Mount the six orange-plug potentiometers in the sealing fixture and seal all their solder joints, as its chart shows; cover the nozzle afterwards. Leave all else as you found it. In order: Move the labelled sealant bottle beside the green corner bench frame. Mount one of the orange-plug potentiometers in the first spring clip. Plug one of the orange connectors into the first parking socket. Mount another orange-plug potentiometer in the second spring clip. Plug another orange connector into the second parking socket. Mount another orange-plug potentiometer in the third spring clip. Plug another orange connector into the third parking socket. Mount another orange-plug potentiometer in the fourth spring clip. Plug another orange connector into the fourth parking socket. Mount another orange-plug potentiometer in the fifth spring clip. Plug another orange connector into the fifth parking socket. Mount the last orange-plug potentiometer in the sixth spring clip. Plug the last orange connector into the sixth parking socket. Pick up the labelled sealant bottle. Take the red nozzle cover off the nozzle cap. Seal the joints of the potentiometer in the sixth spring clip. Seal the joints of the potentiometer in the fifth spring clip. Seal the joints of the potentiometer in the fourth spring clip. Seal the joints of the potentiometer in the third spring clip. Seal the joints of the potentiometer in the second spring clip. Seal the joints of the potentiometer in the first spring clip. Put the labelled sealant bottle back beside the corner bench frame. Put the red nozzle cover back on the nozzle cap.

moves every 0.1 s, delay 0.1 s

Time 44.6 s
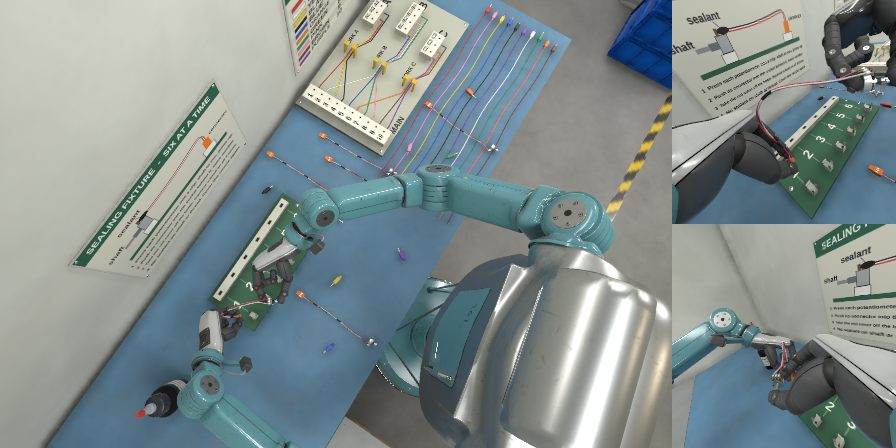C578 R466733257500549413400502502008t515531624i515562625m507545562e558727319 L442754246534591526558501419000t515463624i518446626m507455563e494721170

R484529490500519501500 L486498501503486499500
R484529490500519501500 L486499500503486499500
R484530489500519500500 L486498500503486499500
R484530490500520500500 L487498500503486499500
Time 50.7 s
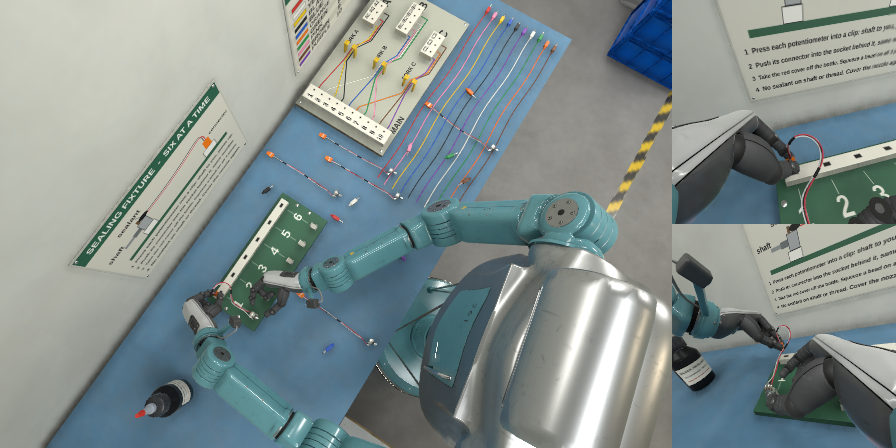C578 R454768253448551431420500560017t515524624i515570625m507543574e564739302 L425768260520585549592502460000t518463624i518446626m507455563e497724184

hold
R500500500
hold
hold
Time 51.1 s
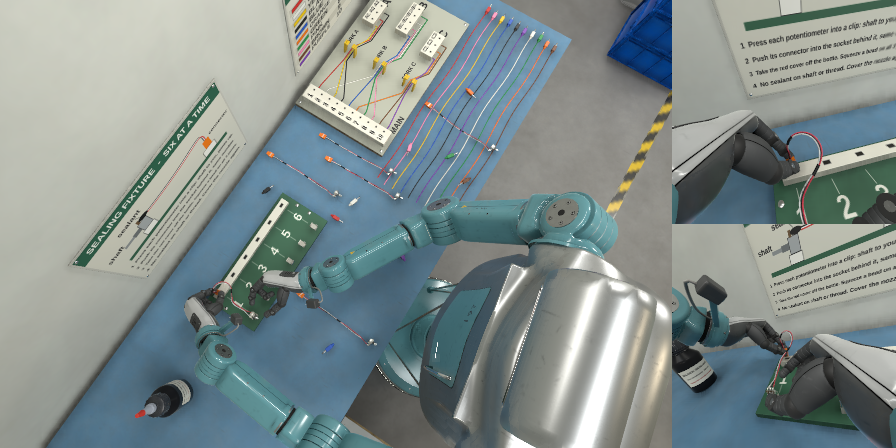C578 R455766252448551431420500560018t515524624i515570625m507543574e564739303 L425770260519585549592502461000t518463624i518446626m507455563e497725185

hold
L501501499502505504500t501485495i502517493
L501503499504508506500
L500504499503506504500
L500503500i497517492
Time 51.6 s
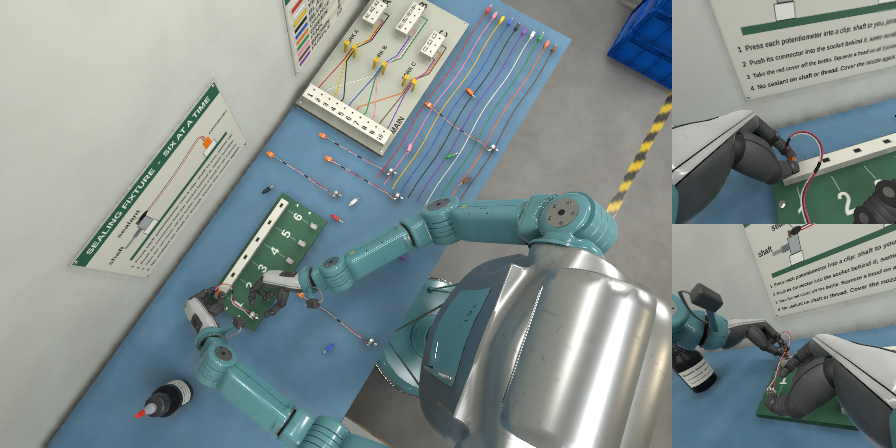C578 R455766252448551431420500560018t515524624i515570625m507543574e564739303 L425771260518585550589507456000t517463624i522447626m507455563e497725184

L500502501
L500503500t506485495
L500503500i503515494
L500503500
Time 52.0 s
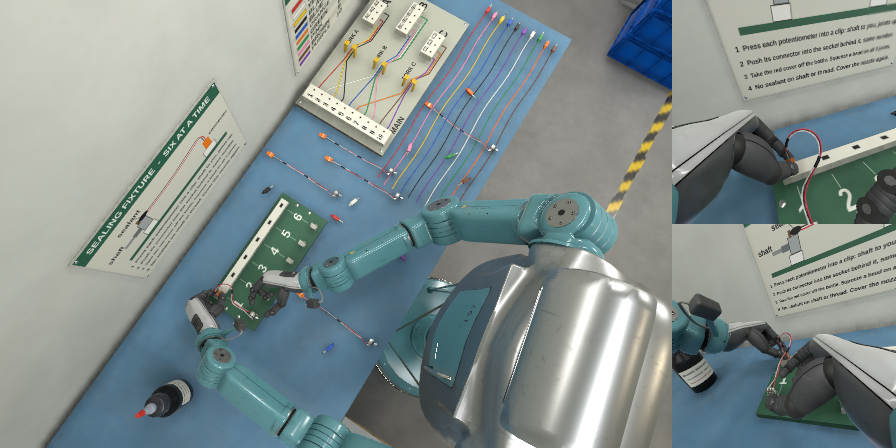C578 R455766252448551431420500560018t515524624i515570625m507543574e564739303 L425772260518584551588509454000t516464625i517447626m507455563e497725185

L501503500
L500503500
hold
hold
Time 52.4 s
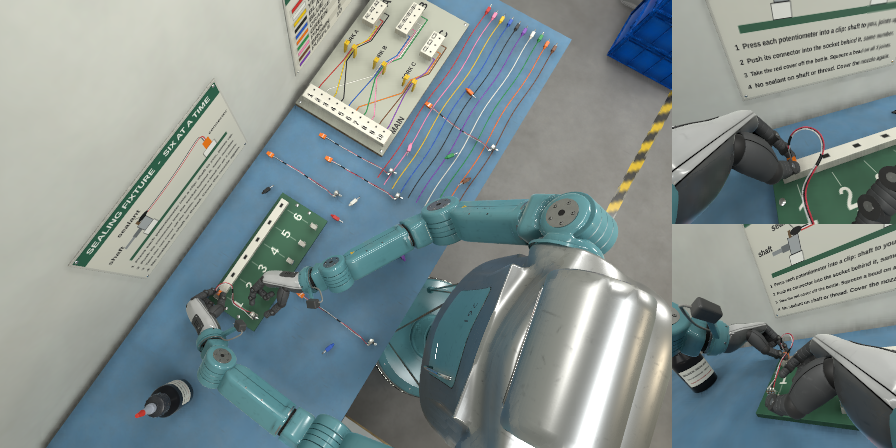C578 R455766252448551431420500560018t515524624i515570625m507543574e564739303 L425773260518584551588509454000t518464625i520447626m507455563e497725185

hold
Lt502478492i500521490
L501503501t503477491i501523489
hold
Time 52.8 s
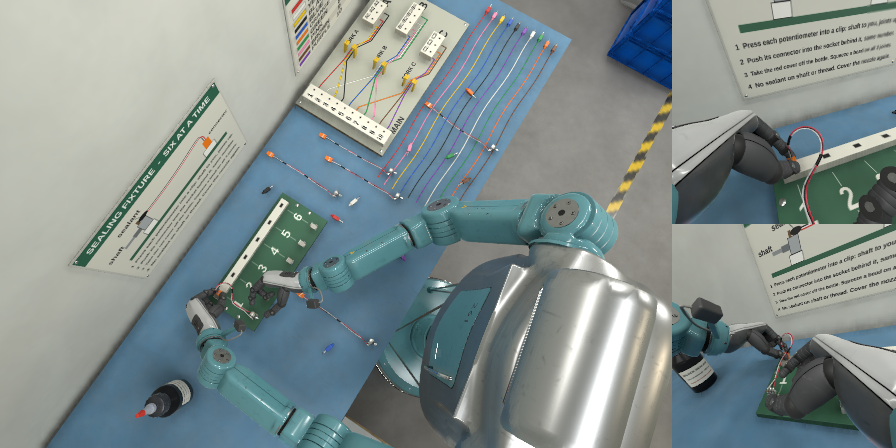C578 R455766252448551431420500560018t515524624i515570625m507543574e564739303 L425773260518584551588509454000t518463625i518447626m507455563e497725185

L501505500i504522490
L500506499
L500506499
L501507499
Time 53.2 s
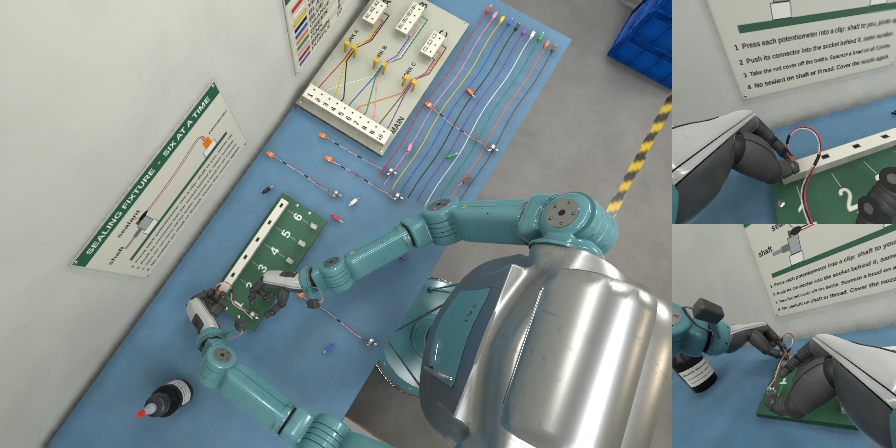C578 R455766252448551431420499560018t515524624i515570625m507543574e564739303 L425773260518584551588509454000t517463625i516447626m507455563e497725186

L501507499
hold
hold
L501507499
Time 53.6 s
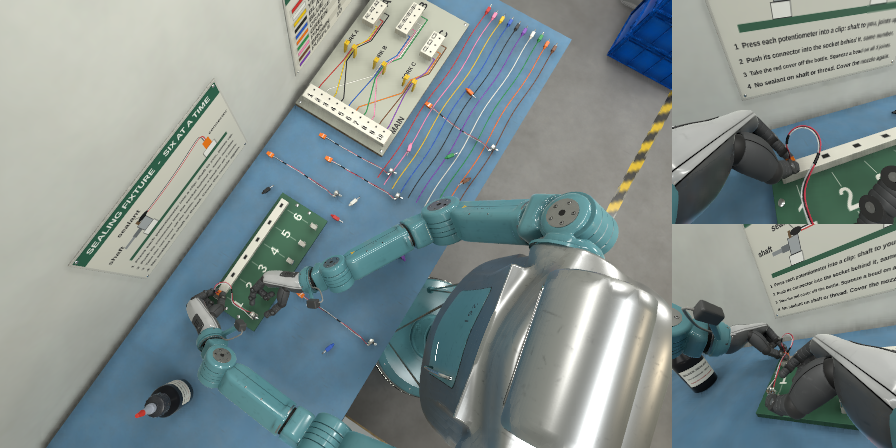C578 R455766252448551431420500560018t515524624i515570625m507543574e564739303 L425773260518584551588509454000t517463625i516447626m507455563e497725186

L501508499
Lt502478491
L501508499
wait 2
L500503499500500500500
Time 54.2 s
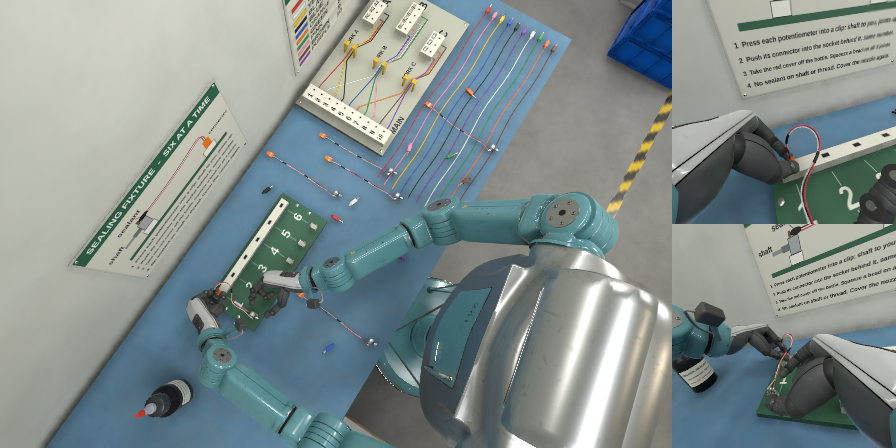C578 R455766252448551431420499560018t515524624i515570625m507543574e564739303 L425773260518584551588509454000t517463624i516446626m507455563e497725186

L500500499
L500500500
hold
hold
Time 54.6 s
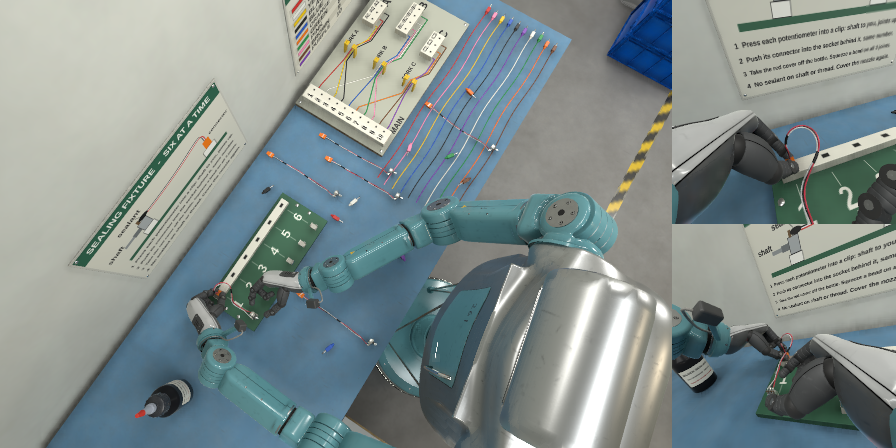C578 R455766252448551431420500560018t515524624i515570625m507543574e564739303 L425773260518584551588509454000t516463624i516446626m507455563e498725186

Lt501489496i502512495
Lt501500500i500501500
L500500499t500501500i500499500
Lt500501500i500499500
Lt500502500i500498500
Lt500502500
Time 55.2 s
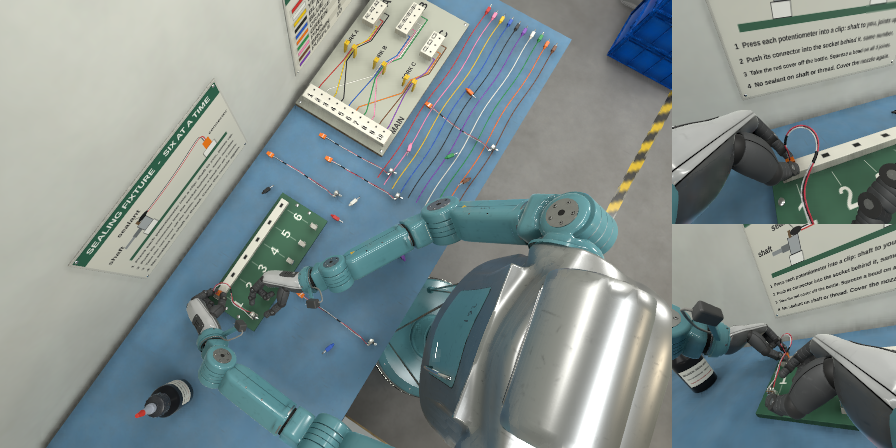C578 R455766252448551431420500560018t515524624i515570625m507543574e564739303 L425773260518584551588509454002t516465625i516444626m507455563e498726185

Lt500508500i499490499m500501504
Lt499506500
Li499493500m500501508
Lm500500505
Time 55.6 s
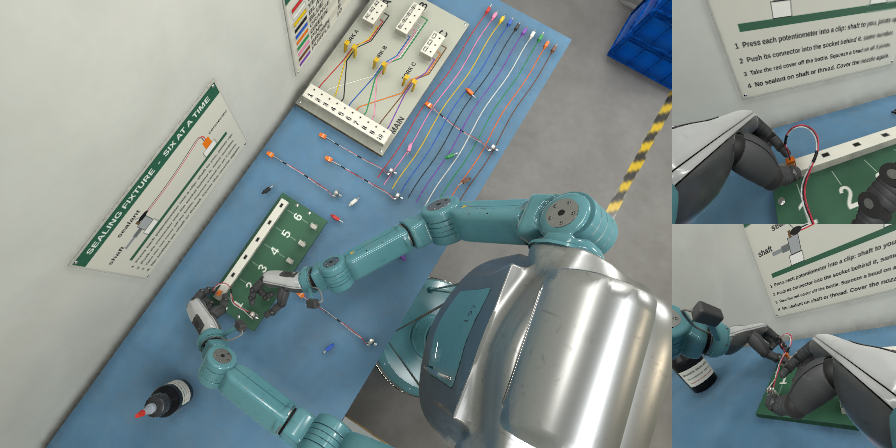C578 R455766252448551431420500560018t515524624i515570625m507543574e564739303 L425773260518584551588509454012t516472625i515435626m507456568e498726185

Lm500499504
Lm500500502
Lm500500503
hold
L500499501497503499500
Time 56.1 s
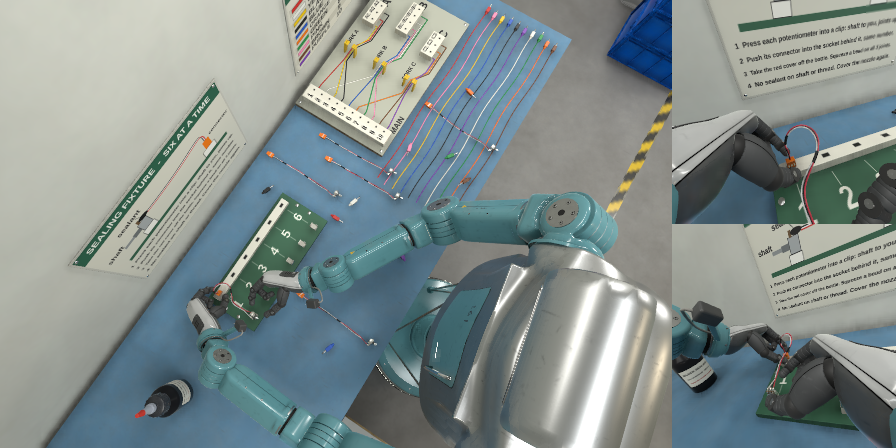C578 R455766252448551431420500560018t515524624i515570625m507543574e564739303 L425773260518584551588509454012t515472625i515434626m507456573e498726185

L500496502493507496500
L500494503492507495500
hold
hold
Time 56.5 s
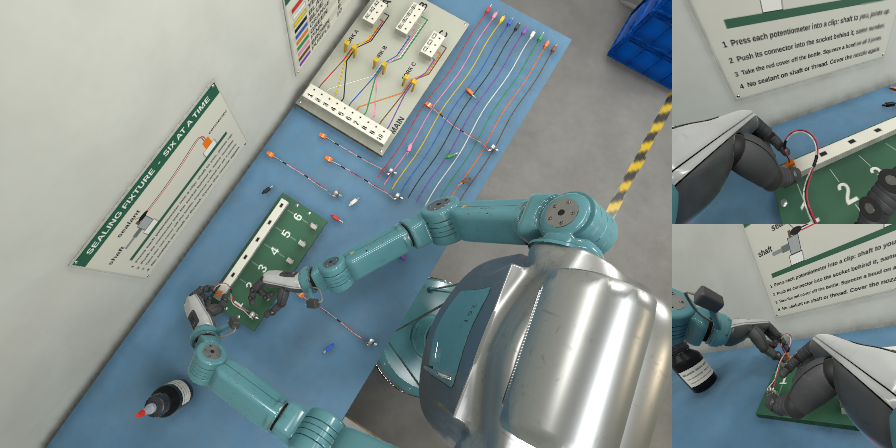C578 R455766253448551431420500560018t515524624i515570625m507543574e564739303 L426772261526587542585501447013t515472625i515434626m507456574e494720190

L500501499500500499500
hold
hold
L500499500
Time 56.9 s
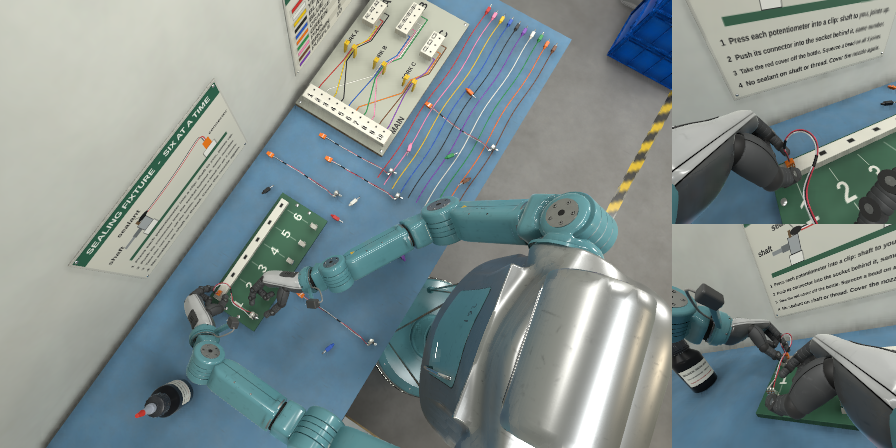C578 R455766252448551431420500560018t515524624i515570625m507543574e564739303 L426772260527587542585500447013t515472625i515434626m507456574e494719190

hold
hold
hold
L500498499t500498499i500504499
L499496499t500493499i501509498
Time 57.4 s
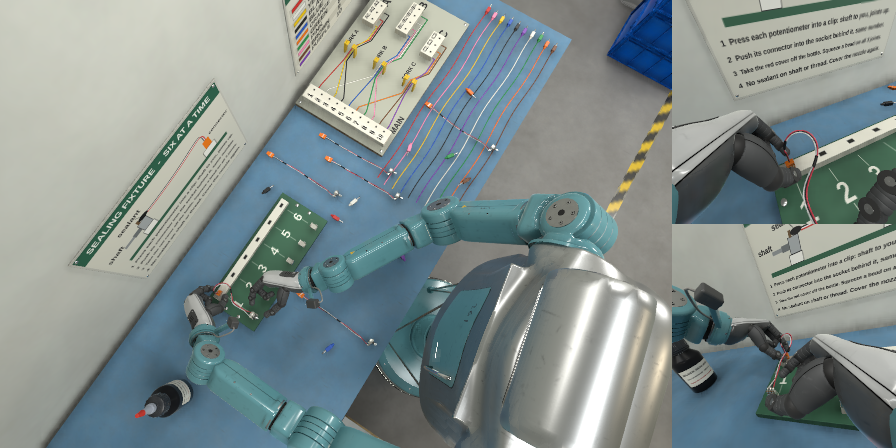C578 R455766252448551431420500560018t515524624i515570625m507543574e564739303 L426771260527587543585500447012t515472624i515435626m507456574e494719190

Lt500498500i501504500
Lt500497499i500504499
Lt501489497i502511497m500500498
Lt500500501i500499500m499500501
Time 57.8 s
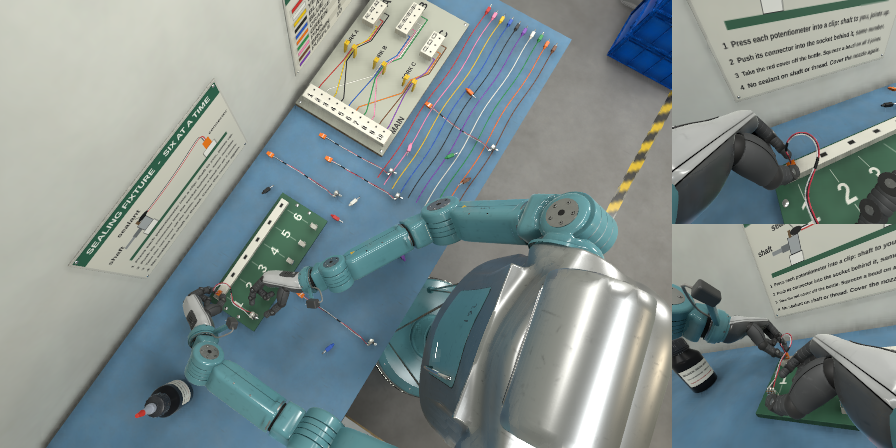C578 R455766252448551431420500560018t515524624i515570625m507543574e564739303 L425771260527587542585500447000t516465623i516444624m507456573e493719189

hold
Li498492502
Lt500502500i499497501
Lt500494500i500504501
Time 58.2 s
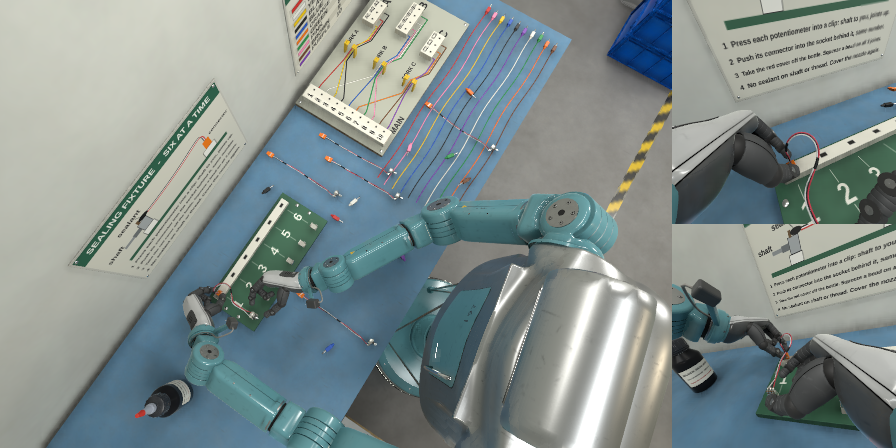C578 R455766252448551431420500560018t515524624i515570625m507543574e564739303 L426771260527587542585500447006t515468625i515439626m506456575e493719189

Li501505500
Lt500494500i501507500
Lt500494499i501507499
Lt500499499i501505499
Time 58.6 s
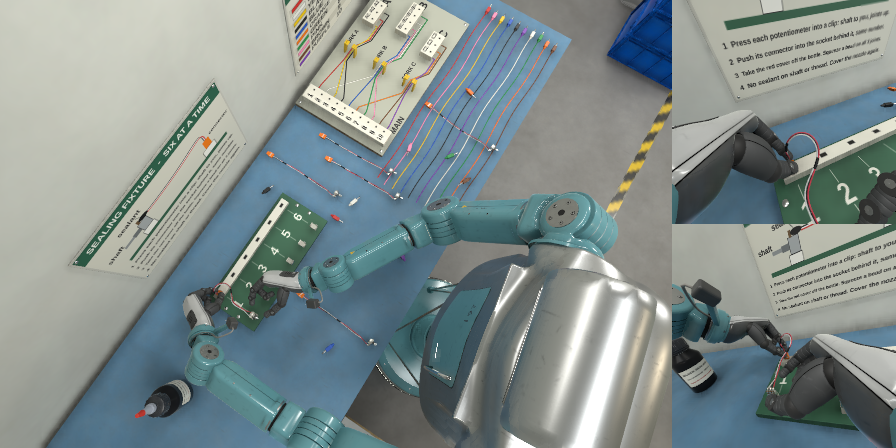C578 R455766252448551431420500560018t515524624i515570625m507543574e564739303 L426771260527587542585500447000t515462625i516444626m506456575e493719189

L500501500t500493498i501507498m500500499
Lt500491497i501508497m501500497
Lt500491498i501508497
Lm500500497
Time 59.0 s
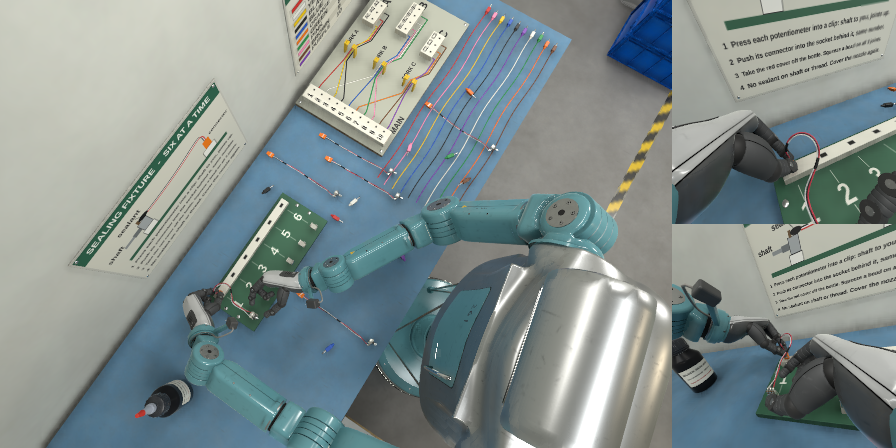C578 R455766252448551431420500560018t515524624i515570625m507543574e564739303 L426771260527587543585500447000t516460624i516446626m506456572e493719190

Lm500500497
Lm500500497
Lm500500497
Lm500500497
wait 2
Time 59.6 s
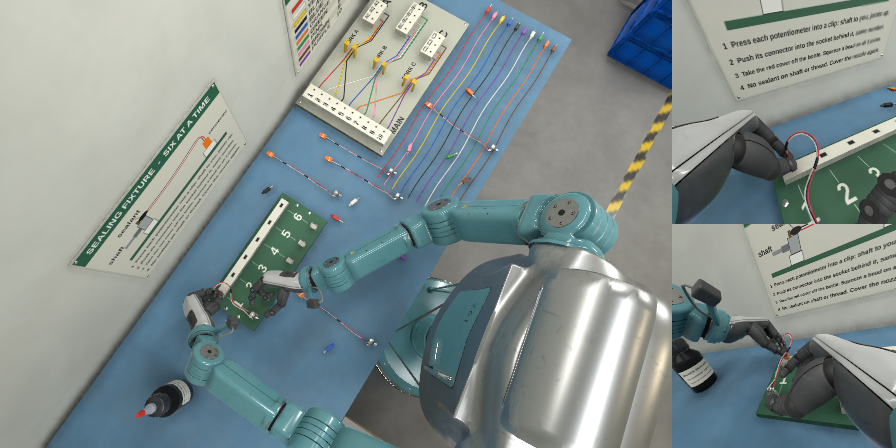C578 R455766252448551431420500560018t515524624i515570625m507543574e564739303 L426771260527587543585500447000t516459624i516446626m506456567e493719190

L500502500
L500504500m500500501
L500505501
L501506501
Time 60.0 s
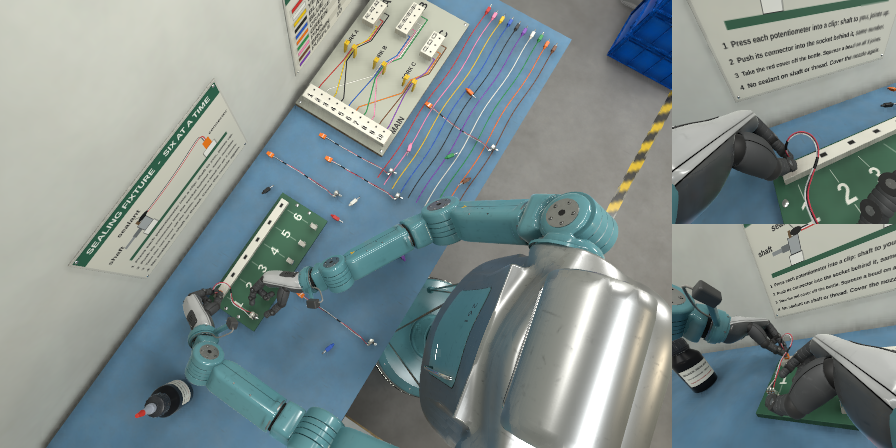C578 R455766252448551431420499560018t515524624i515570625m507543574e564739303 L426771260527586543585500447000t516459624i516446626m506456567e493719190

L500505500
L500506499
L500507500
hold
